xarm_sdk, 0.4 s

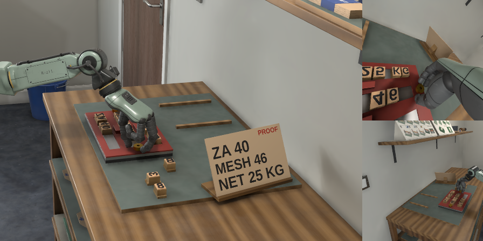R 466 -281 57, 2 -2 -100, 60 -80 3, 32, tips 19 30 148, 31 82 150, 8 81 150, -14 49 80. Base. Camera -223 -1646 819, 47 78 -41, 87 -50 5
arm.set_servo_cartesian([465.8, -281.0, 56.7, 178.3, -0.2, 36.6])
arm.set_gripper_position(238)
arm.move_thumb(18.9, 30.3, 148.4)
arm.move_index(30.8, 81.8, 150.0)
arm.move_middle(7.8, 81.4, 149.5)
arm.move_ring(-13.5, 48.6, 79.6)
base.move(0.0, 0.0, 0.0)

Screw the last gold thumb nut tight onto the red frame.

arm.set_servo_cartesian([467.3, -281.4, 56.4, 178.4, -0.1, 59.5])
arm.set_gripper_position(240)
arm.move_thumb(19.2, 30.4, 148.5)
arm.move_index(30.9, 81.5, 150.0)
arm.move_middle(7.9, 81.5, 149.5)
arm.move_ring(-13.5, 48.6, 79.7)
